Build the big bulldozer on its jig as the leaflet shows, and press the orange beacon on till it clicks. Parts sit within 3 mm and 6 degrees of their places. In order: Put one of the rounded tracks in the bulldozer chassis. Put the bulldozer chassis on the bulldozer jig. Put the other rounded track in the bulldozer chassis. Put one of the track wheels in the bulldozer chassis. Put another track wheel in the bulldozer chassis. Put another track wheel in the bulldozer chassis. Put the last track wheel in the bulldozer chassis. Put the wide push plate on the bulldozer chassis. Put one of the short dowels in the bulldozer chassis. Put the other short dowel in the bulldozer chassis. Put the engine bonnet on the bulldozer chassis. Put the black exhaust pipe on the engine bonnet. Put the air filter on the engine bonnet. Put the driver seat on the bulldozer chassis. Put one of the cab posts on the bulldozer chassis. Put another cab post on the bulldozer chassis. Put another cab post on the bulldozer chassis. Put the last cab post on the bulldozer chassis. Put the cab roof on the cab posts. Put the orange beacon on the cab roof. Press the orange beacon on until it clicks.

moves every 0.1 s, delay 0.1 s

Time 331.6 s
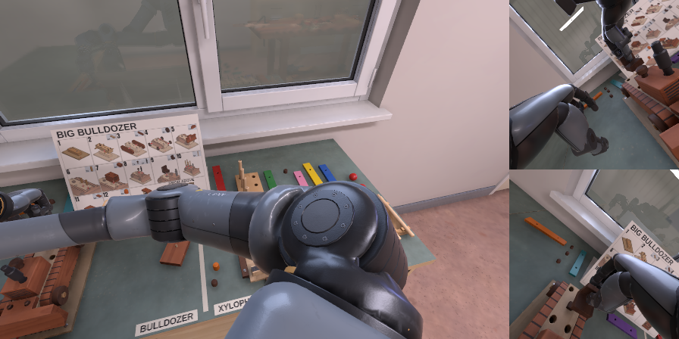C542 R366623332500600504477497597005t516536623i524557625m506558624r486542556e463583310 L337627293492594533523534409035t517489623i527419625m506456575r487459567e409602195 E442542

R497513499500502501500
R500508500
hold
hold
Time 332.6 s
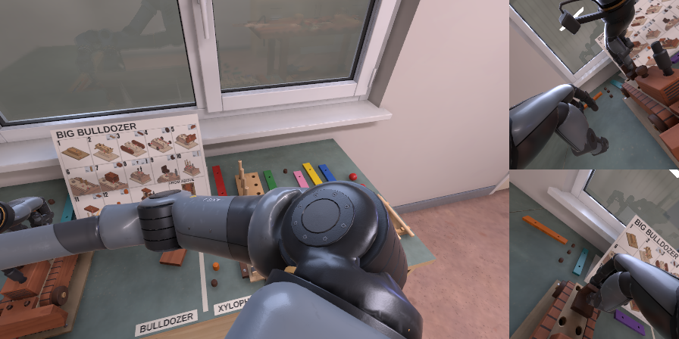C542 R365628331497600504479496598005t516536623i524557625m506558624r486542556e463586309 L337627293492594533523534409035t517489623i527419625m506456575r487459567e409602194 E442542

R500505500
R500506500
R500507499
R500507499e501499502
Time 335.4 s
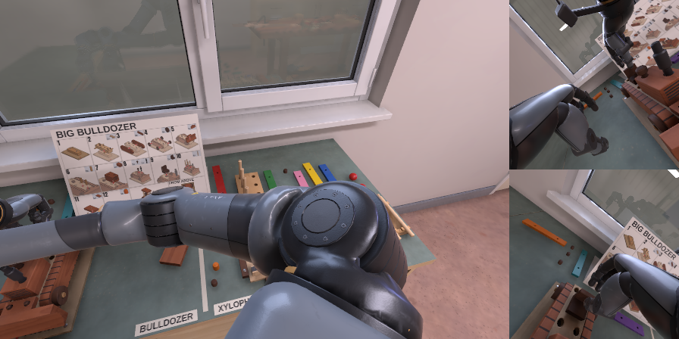C542 R365622331496600504478496598022t517528623i525566625m506565624r487540564e464584312 L337627293492594533523534409035t517489623i527419625m506456575r487459567e409602194 E442542

R517490506500494500500
R527496509500491499500
R536499512500488499500e540516532
R544501515500485499500e550516535
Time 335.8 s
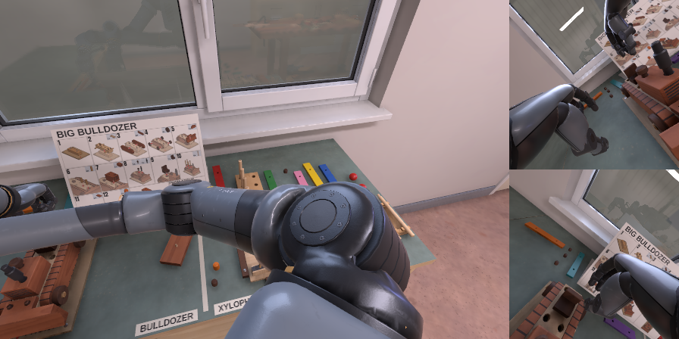C542 R374618334496600503468495595024t517527623i525567625m506567624r487540566e476589323 L337627293492594533523534409035t517489623i527419625m506456575r487459567e409602194 E442542

R549502517499483499500e557515533
R551502517499482499500e561510529
R552502517499482499500
R553503517499482499500
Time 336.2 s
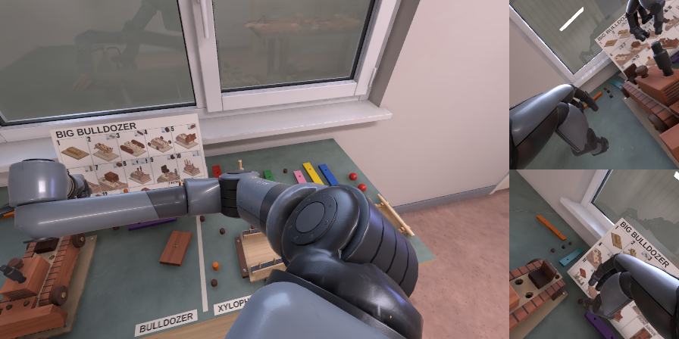C542 R395619341496600502445496583024t517527623i525567625m506567624r487540566e502594335 L337627293492594533523534409035t517489623i527419625m506456575r487459567e409602194 E442542

R553503517500482499500
R552502517500482499500
R552502517499482499500
R552502517499482499500
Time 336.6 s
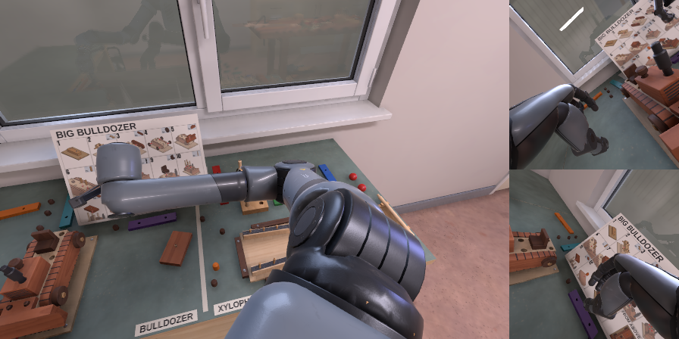C542 R418620349496600501424496565024t517527623i525567625m506567624r487540566e532590340 L337627293492594533523534409035t517489623i527419625m506456575r487459567e409602194 E442542

R552502517500482499500
R551502516500482499500
R551502517500482498500
R551502517500482498500
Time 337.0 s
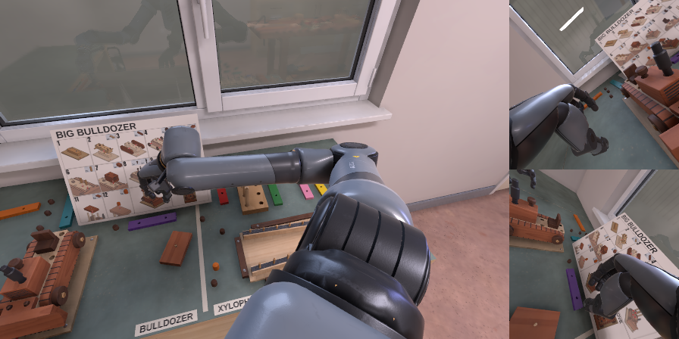C542 R441621356497600500409497541024t517527623i525567625m506567624r487540566e558575338 L337627293492594533523534409035t517489623i527419625m506456575r487459567e409602194 E442542

R551502517500482499500
R551502518500482499500
R552502519500483499500e528497478
R552503519500483499500e524509477
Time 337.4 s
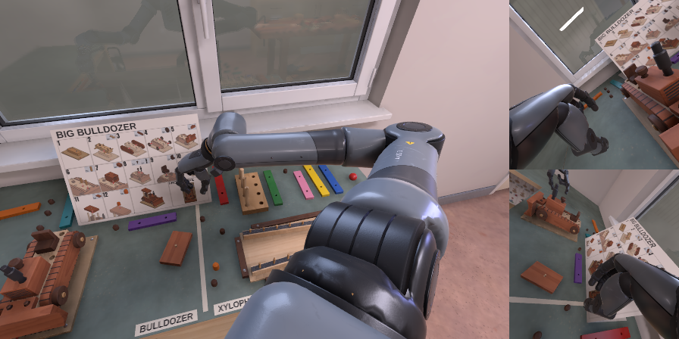C542 R463622364498600500401498514024t517527623i525567625m506567624r487540566e574566329 L337627293492594533523534409035t517489623i527419625m506456575r487459567e409602194 E442542

R551503518500483498500e517512481
R547503517500484498500e512511485
R540503514499487498500
R532502511499490498500
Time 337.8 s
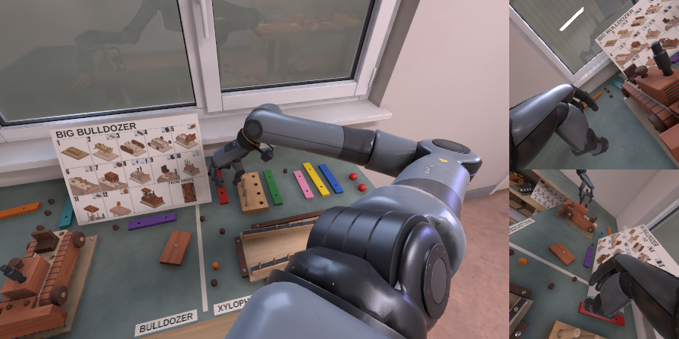C542 R484622371498600501401498489024t517527623i525567625m506567624r487540566e580571322 L337627293492594533523534409035t517489623i527419625m506456575r487459567e409602194 E442542

R523502508499493499500
R515502504499495499500
R507500502
R502500501
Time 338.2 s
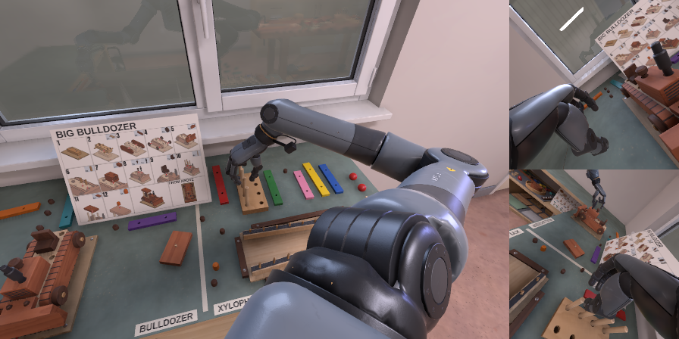C542 R493623373499600500402499479024t517527623i525567625m506567624r487540566e580572321 L337627293492594533523534409035t517489623i527419625m506456575r487459567e409602194 E442542

hold
hold
hold
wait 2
R500505500
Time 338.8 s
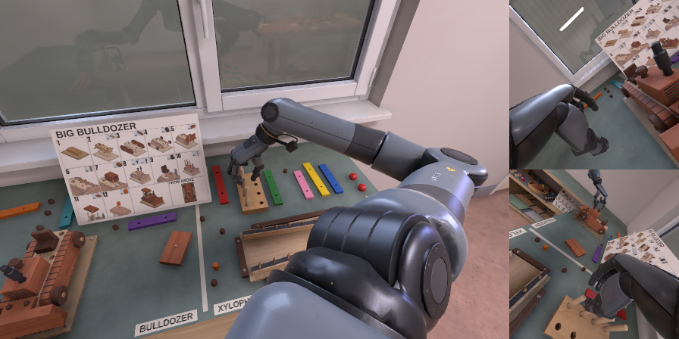C542 R493623374500600500402500479024t517527623i525567625m506567624r487540566e580572321 L337627293492594533523534409035t517489623i527419625m506456575r487459567e409602194 E442542

R501511499
R501517499
R501522499501500500500
R501521500e499502500
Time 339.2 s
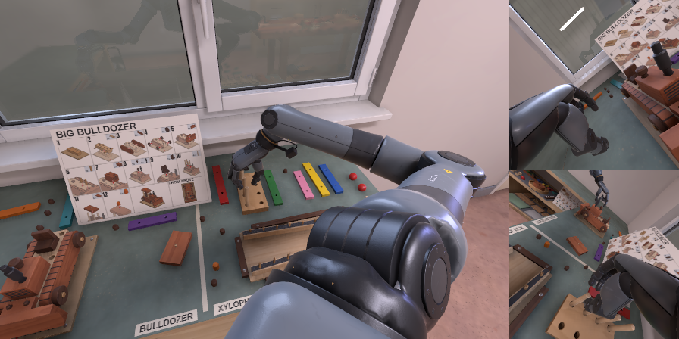C542 R493630373500600500402500479024t517527623i525567625m506567624r487540566e580574320 L337627293492594533523534409035t517489623i527419625m506456575r487459567e409602194 E442542

R500518500t500502500i500498500m500498500
R500513500t500503500i500499500m500499500
R500509499t501510498i500496499m500496499r500500498
R500504500t500501500i500499500m500499500r500500501
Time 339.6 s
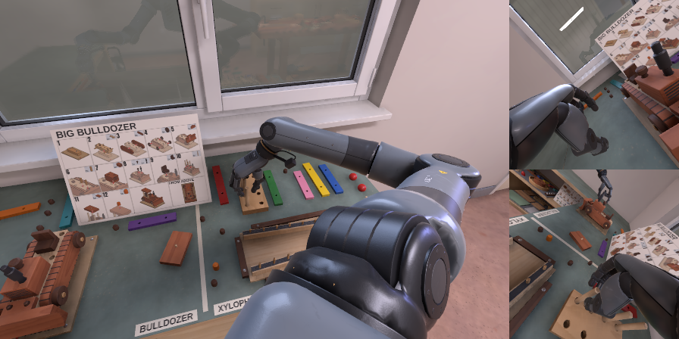C542 R493636373500600500402500479019t517530623i525566624m506566624r487540566e580575320 L337627293492594533523534409035t517489623i527419625m506456575r487459567e409602194 E442542

Rt501507498i500496499m500496499r500500499
R500500500t499496501i500500501m500500501r500500501
Rt500501500i500499500m500499500
Rt499497502m500500501
Rt500502501i500495500m500496500
Rt500503500i500496500m500496500
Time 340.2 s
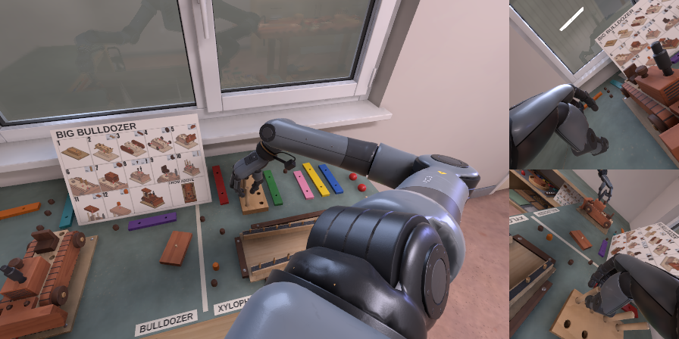C542 R493637373500600500402500479015t517531624i525563624m506563624r487540566e579575321 L337627293492594533523534409035t517489623i527419625m506456575r487459567e409602194 E442542

Rt500506500i500496500m500495500
Rt500505500i500495500m500495500
Rt500504500m500495500
Rt500500499i500495500m500497500
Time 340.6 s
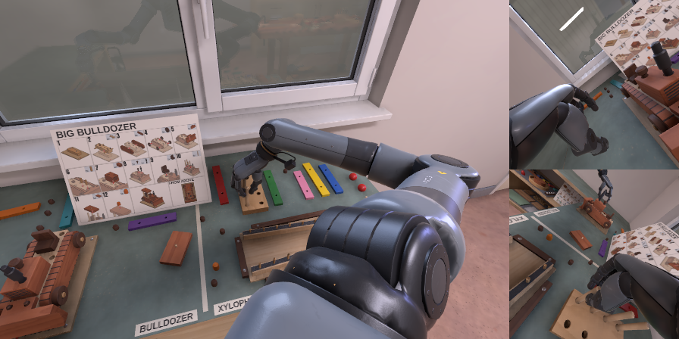C542 R493637373500600500402500479006t517536624i524558625m506558625r487540566e580575321 L337627293492594533523534409035t517489623i527419625m506456575r487459567e409602194 E442542

Rt501507498i500498499m500498499
Rt502515495i500495498m500495497r500500497
Rt503523491i499493496m500492495
Rt502518493m500493496r500500497
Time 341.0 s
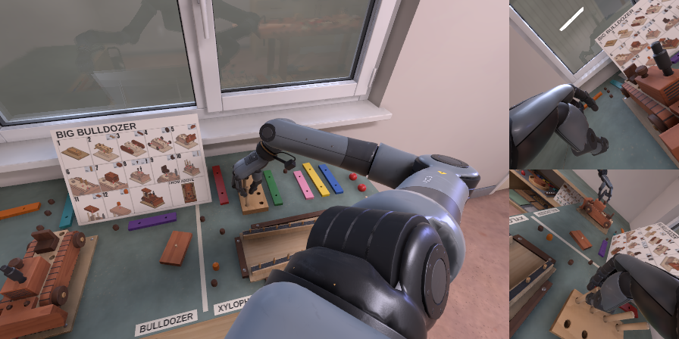C542 R493637373500600500402500479002t517538623i524557625m506557624r487540565e580575321 L337627293492594533523534409035t517489623i527419625m506456575r487459567e409602194 E442542

Rt501516494i499491497m500492496r500500497
Rr500500497
hold
Rr500500497
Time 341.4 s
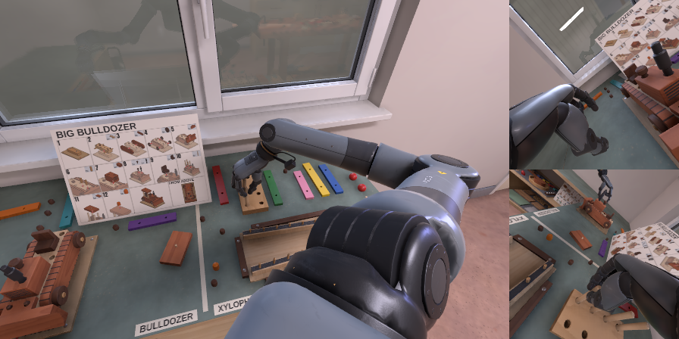C542 R493637373500600500402500479001t517539623i524557625m506557624r487540561e580575321 L337627293492594533523534409035t517489623i527419625m506456575r487459567e409602194 E442542

hold
R500499500
R500494500t502517494i499491496m500491496r500501498
R500487500
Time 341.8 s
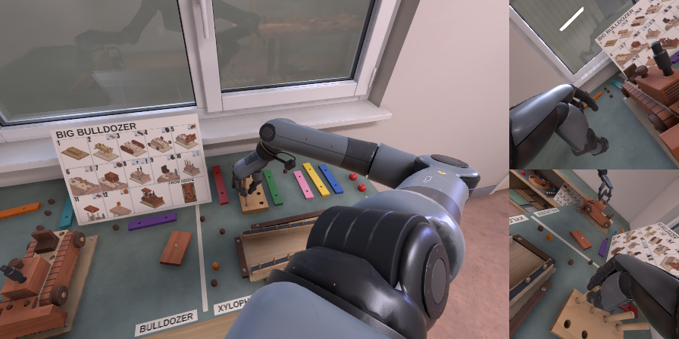C542 R493636373500600500402500479001t517539623i524557625m506557624r487540559e580575321 L337627293492594533523534409035t517489623i527419625m506456575r487459567e409602194 E442542

R500482499t502518493
R500479499r500501499
R497478499
R492480497
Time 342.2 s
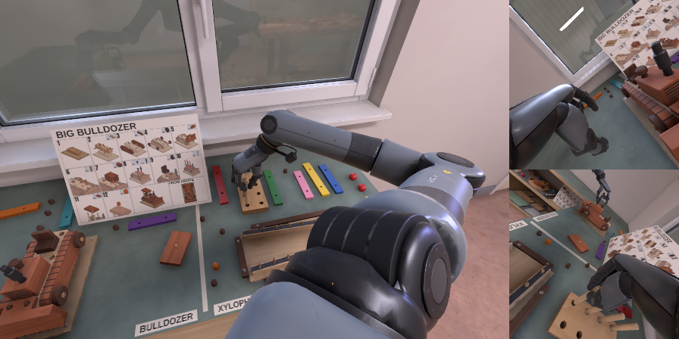C542 R493628373500600501402500479001t517539623i524557624m506557624r487542557e580573320 L337627293492594533523534409035t517489623i527419625m506456575r487459567e409602194 E442542

R481485494499502501500
R469490491500504501500e492491512
R458493488500505501500
R452495486500506501500
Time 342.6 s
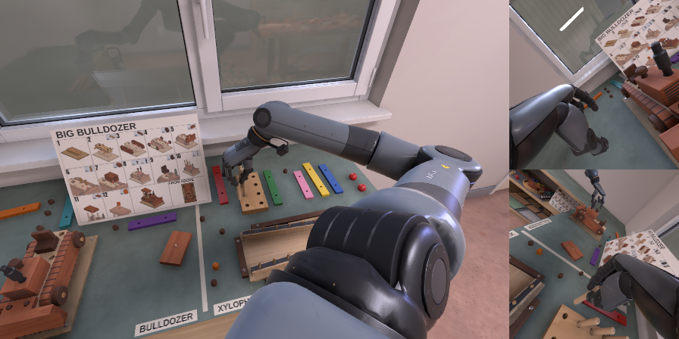C542 R483622370499600500401499483001t517539623i524557624m506557624r487542557e577569325 L337627293491594533523534409035t517489623i527419625m506456575r487459567e409602194 E442542

R449495485500506501500
R448495484500505502500
R448495484501506502500
R449494484501506502500
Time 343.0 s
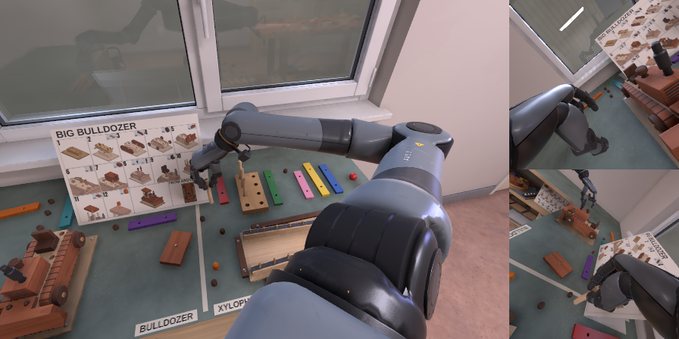C542 R461620364499600500400499491001t517539623i524557624m506557624r487542557e566563336 L337627293491594533523534409035t517489623i527419625m506456575r487459567e409602194 E442542

R449494484500506502500
R449495485500506502500
R448495485501506503500
R448495485501506502500
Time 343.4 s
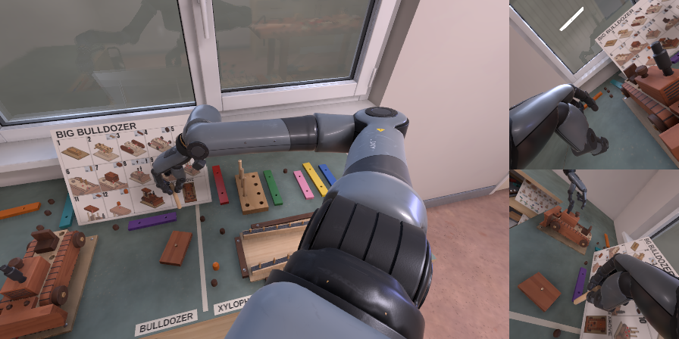C542 R439618357498600501400498501001t517539623i524557624m506557624r487542557e550568344 L337627293491594533523534409035t517489623i527419625m506456575r487459567e409602194 E442542

R448495484500506502500
R447495483500506502500
R447495483501506502500
R448494484501506502500
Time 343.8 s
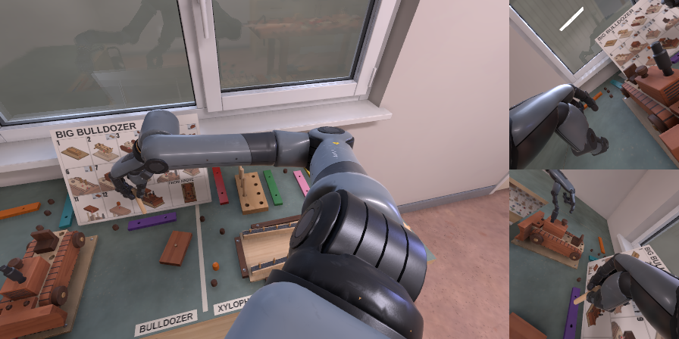C542 R416616350496600502401496510001t517539623i524557624m506557624r487542557e529580346 L337627293491594533523534409035t517489623i527419625m506456575r487459567e409602194 E442542

R448495484501506501500i499490496m500490495r500501499
R448495484501506501500
R448495484501506502500
R449495484501506502500
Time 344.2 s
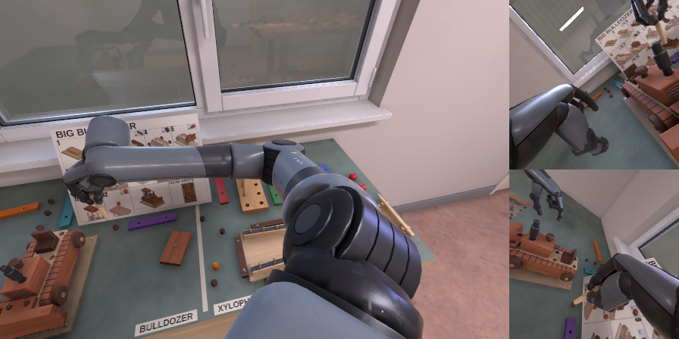C542 R393613344495600503402495519001t517539623i524557624m506557624r486543556e506584342 L337627293491594533523534409035t517489623i527419625m506456575r487459567e409602194 E442542

R452496485501505501500
R457497486501504501500
R467501489501504501500
R477507492501503501500
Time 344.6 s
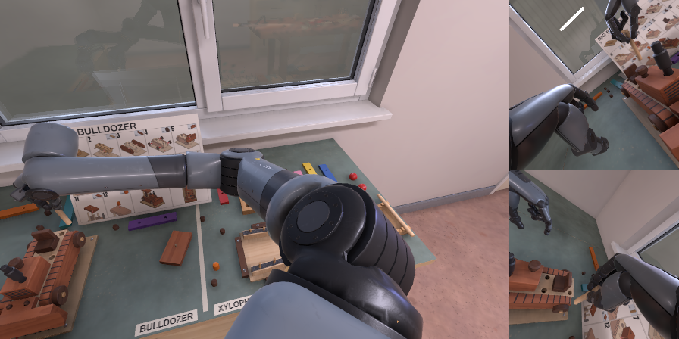C542 R373612338494600504404494526001t517539623i524557624m506557624r486543556e487583335 L337627293492594533523534409035t517489623i527419625m506456575r487459567e409602194 E442542

R488511496
R496512499
R500509500
hold
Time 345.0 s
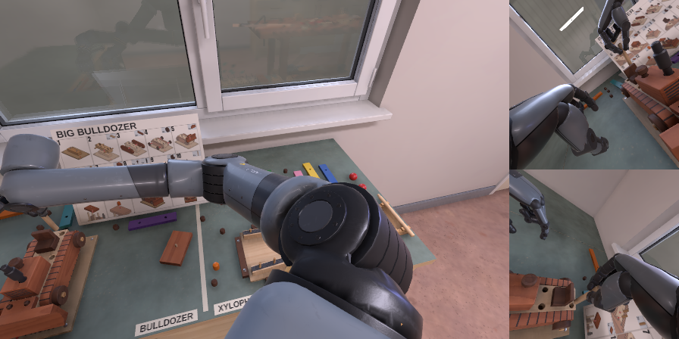C542 R369616337494600505404493528001t517539623i524557624m506557624r486543556e485585333 L337627293492594533523534409035t517489623i527419625m506456575r487459567e409602194 E442542

hold
hold
hold
R500503500500500499500
R500506501499500498500
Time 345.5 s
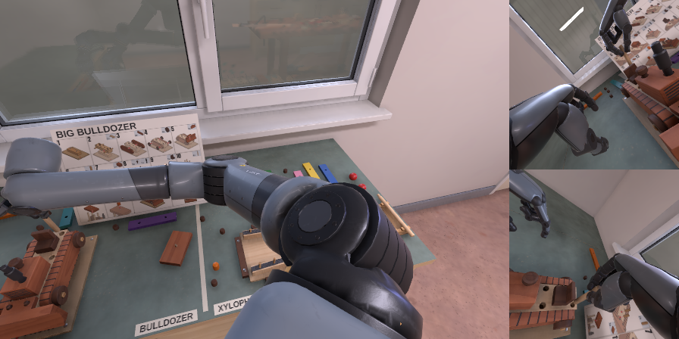C542 R369617337494600505404493528001t517539623i524557624m506557624r486543556e485585333 L337627293492594533523534409035t517489623i527419625m506456575r487459567e409602194 E442542

R499506501499500498500
R499506500
R500506499500500499500
R501506500
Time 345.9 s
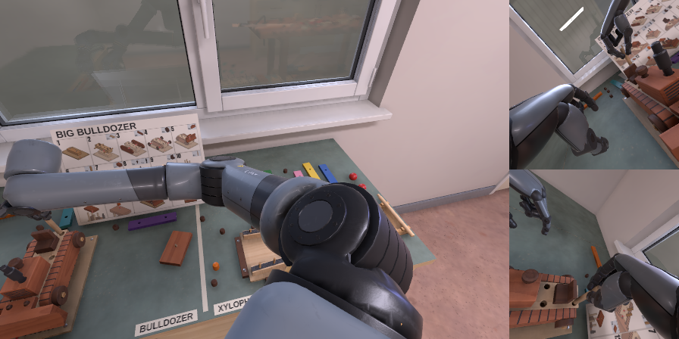C542 R369620337496600504404495528001t517539623i524557624m506557624r486543556e484585332 L337627293492594533523534409035t517489623i527419625m506456575r487459567e409602194 E442542

R501507500
R500509500
R500509500
R500508500
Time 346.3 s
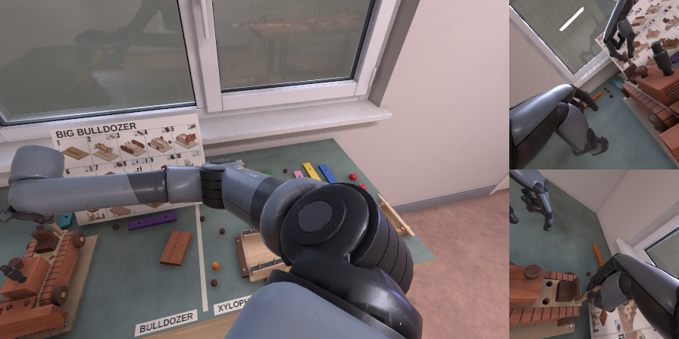C542 R369623337497600504404496528001t517539623i524557624m506557624r486543556e484586331 L337627293492594533523534409035t517489623i527419625m506456575r487459567e409602194 E442542

hold
R501502500
hold
hold
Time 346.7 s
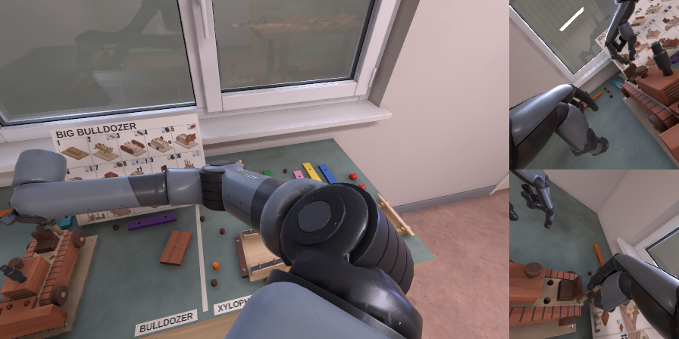C542 R368624337497600504404496528001t517539623i524556624m506557624r486543556e484587331 L337627293491594533523534409035t517489623i527419625m506456575r487459567e409602194 E442542

hold
Rt501511496i500494498m500494497
Rt500502500i500499500m500499500
Rt500499500i500501500m500501500
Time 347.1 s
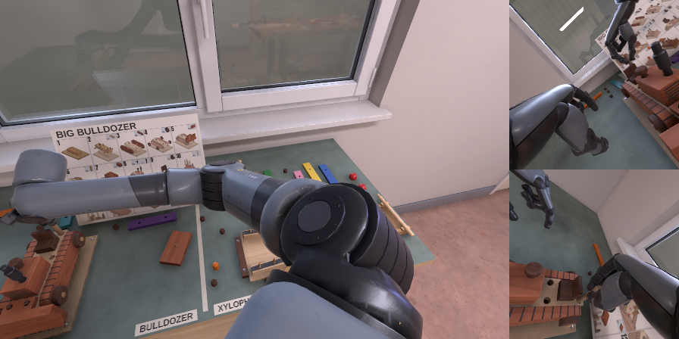C542 R369624337497600504404496528001t517539623i524557624m506557624r486543556e484587331 L337627293492594533523534409035t517489623i527419625m506456575r487459567e409602194 E442542

Rt500499500i500502500m500502500
Rt500498500i500502500m500502500
Rt500498500i500503500m500503500
Rt500494500i500505500m500505500r500499503
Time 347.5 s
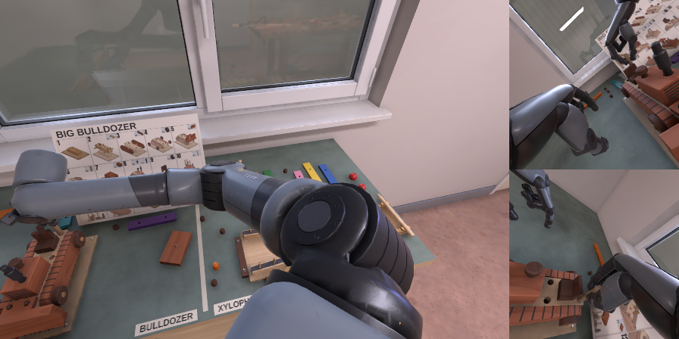C542 R369625337497600504404496528007t517536624i525559624m506559624r486543556e484587331 L337627293492594533523534409035t517489623i527419625m506456575r487459567e409602194 E442542

Rr500498506
Ri500502500m500502500r500498508
Rr500498506
Rr500499505
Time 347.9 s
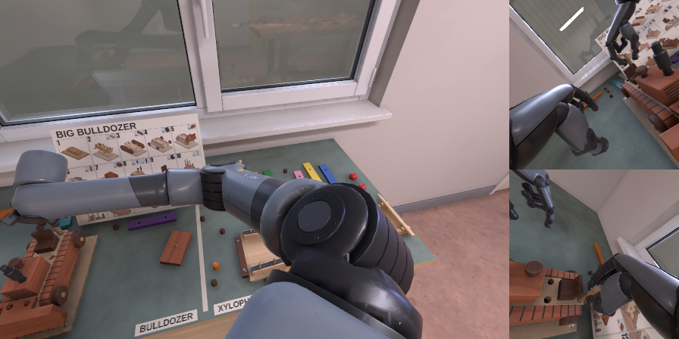C542 R369625337497600504404496528016t517531623i525563624m506563624r487541563e484587331 L337627293492594533523534409035t517489623i527419625m506456575r487459567e409602194 E442542

Rr500500503
hold
hold
hold
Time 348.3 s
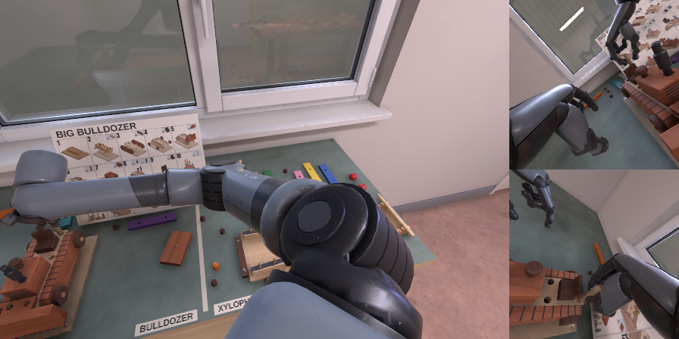C542 R369625337497600504404496528016t517531623i525563624m506563624r487540566e484587331 L337627293492594533523534409035t517489623i527419625m506456575r487459567e409602194 E442542

hold
hold
hold
hold
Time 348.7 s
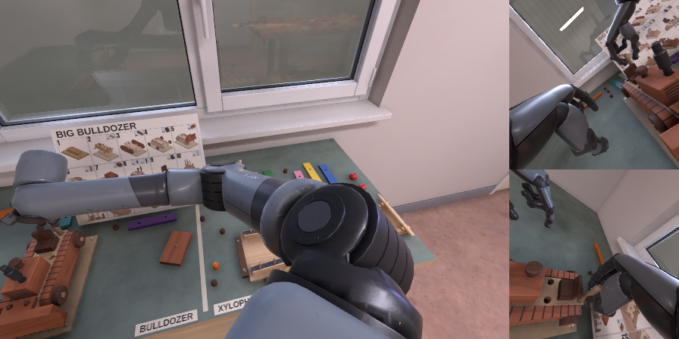C542 R369625337497600504404496528016t517531623i525563624m506563624r487540566e484587331 L337627293492594533523534409035t517489623i527419625m506456575r487459567e409602194 E442542

hold
R500492500t500496500i500504500m500504500
R500484500
R500477500
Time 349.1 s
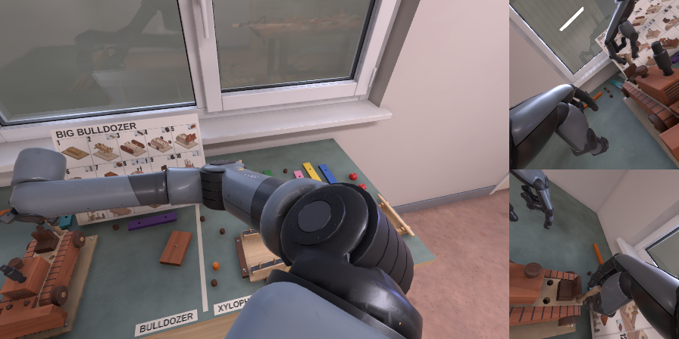C542 R369622337497600504404496528021t517528623i525566624m506566624r487540566e484586332 L337627293492594533523534409035t517489623i527419625m506456575r487459567e409602194 E442542

R501474500t500498500
R502475500e500488506
R506479502
R516487507500499500500
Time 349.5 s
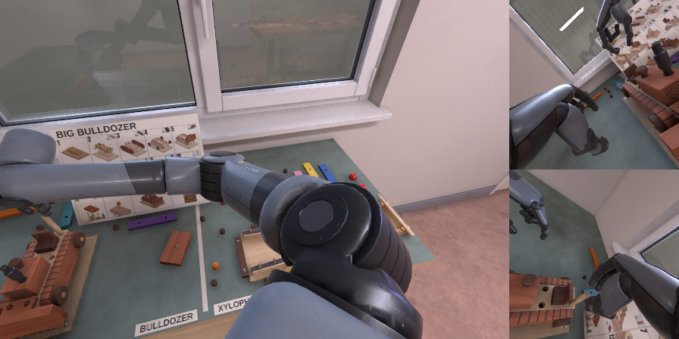C542 R370611337497600504404496528024t517527623i525567624m506567624r487540566e484582334 L337627293492594533523534409035t517489623i527419625m506456575r487459567e409602194 E442542

R528496511499498500500
R540502516499498499500
R548504519499497499500
R551506520499497499500
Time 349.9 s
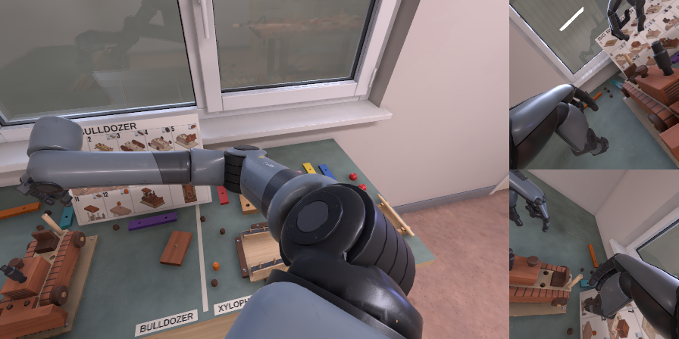C542 R386611344497600503403496525024t517527623i525567624m506567624r487540566e500584341 L337627293492594533523534409035t517489623i527419625m506456575r487459567e409602194 E442542

R552506520500497499500
R552506520500497499500
R552506520499497499500
R552506520499497499500e554485504
